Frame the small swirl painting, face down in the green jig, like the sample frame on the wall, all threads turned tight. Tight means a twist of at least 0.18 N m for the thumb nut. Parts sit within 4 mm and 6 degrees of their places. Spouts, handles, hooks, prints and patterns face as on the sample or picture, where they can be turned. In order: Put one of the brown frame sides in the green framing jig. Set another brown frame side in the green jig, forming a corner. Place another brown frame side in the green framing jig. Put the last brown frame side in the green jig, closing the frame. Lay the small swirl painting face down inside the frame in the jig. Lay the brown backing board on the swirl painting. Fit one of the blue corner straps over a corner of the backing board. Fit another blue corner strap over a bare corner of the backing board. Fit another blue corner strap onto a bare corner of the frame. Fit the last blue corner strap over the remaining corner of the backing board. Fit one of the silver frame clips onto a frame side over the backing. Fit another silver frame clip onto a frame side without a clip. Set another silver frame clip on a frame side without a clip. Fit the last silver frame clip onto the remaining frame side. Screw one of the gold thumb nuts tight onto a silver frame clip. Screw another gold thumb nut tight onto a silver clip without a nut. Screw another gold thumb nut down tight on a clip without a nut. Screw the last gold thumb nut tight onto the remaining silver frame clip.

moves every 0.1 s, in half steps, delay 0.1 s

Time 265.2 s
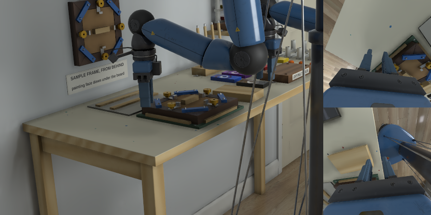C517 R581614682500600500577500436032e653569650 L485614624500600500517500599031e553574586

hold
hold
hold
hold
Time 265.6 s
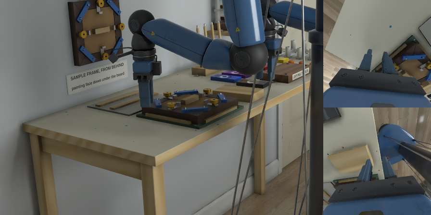C517 R581614682500600500577500436032e653569650 L485614624500600500517501599031e553574586

done
